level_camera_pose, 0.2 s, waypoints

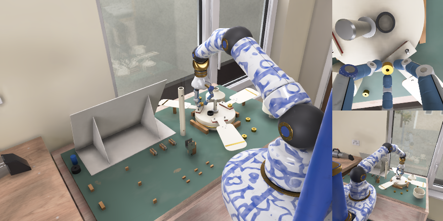R 129 632 1092, 1 100 0, -99 1 11, 26, tips 0 -21 146, 18 11 147, -18 10 146. Base. Camera 733, -4 52 85, 100 8 0
R532658523501600500401501511026t500500500i500500500m500500500 B500500500

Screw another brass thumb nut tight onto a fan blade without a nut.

R532658523501600500407501463026t500501500i499500499m499500500
